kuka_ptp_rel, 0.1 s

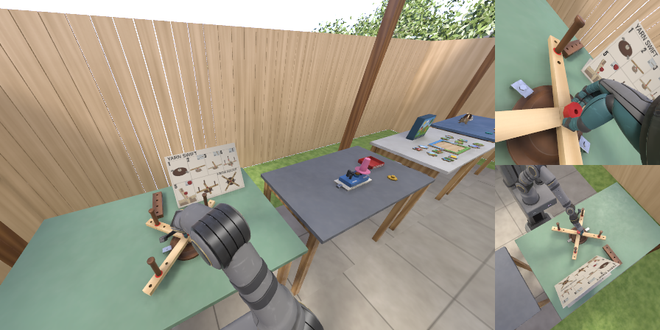R joints -32 32 -11 102 -36 14 56, 546 172 78, 0 0 -100, 100 0 0, 29, tips 14 17 105, 19 59 105, 3 59 106. Torso joints 535. Base. Camera 20 121 727, 75 -37 -55, -44 -90 0

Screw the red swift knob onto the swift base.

PTP_REL {A1 -1.45, A2 0.03, A3 -0.63, A4 0.05, A5 -0.18, A6 0.30, A7 1.09}
GRIP(30.8)
